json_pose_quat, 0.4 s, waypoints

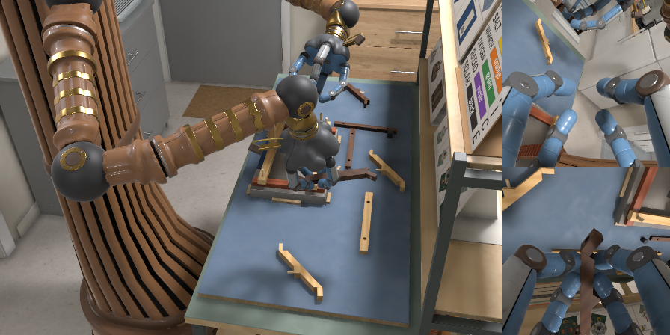R 630 -322 236, 10 33 -94, 52 79 33, 22, tips 0 -20 178, 22 2 178, 2 21 178, -19 -2 178. L 583 -65 304, -19 -91 -38, 8 -40 91, 41, tips 0 31 179, 31 0 179, 0 -30 179, -30 0 179. Base. Camera 758 -1334 1052, -21 76 -61, 97 22 -5
{"right": {"position": [0.630, -0.322, 0.236], "rotation": [0.000, -0.276, -0.945, -0.175], "gripper": 0.022, "thumb": [0.000, -0.020, 0.178], "index": [0.022, 0.002, 0.178], "middle": [0.002, 0.021, 0.178], "ring": [-0.019, -0.002, 0.178]}, "left": {"position": [0.583, -0.065, 0.304], "rotation": [0.549, 0.829, -0.020, -0.103], "gripper": 0.041, "thumb": [0.000, 0.031, 0.179], "index": [0.031, 0.000, 0.179], "middle": [0.000, -0.030, 0.179], "ring": [-0.030, 0.000, 0.179]}, "base": [0.000, 0.000, 0.000]}

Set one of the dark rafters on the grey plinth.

{"right": {"position": [0.589, -0.258, 0.299], "rotation": [0.023, -0.335, -0.910, -0.243], "gripper": 0.007, "thumb": [0.001, -0.015, 0.175], "index": [0.013, -0.005, 0.173], "middle": [-0.003, 0.015, 0.175], "ring": [-0.013, 0.004, 0.175]}, "left": {"position": [0.655, -0.145, 0.329], "rotation": [0.464, 0.846, 0.126, -0.231]}}
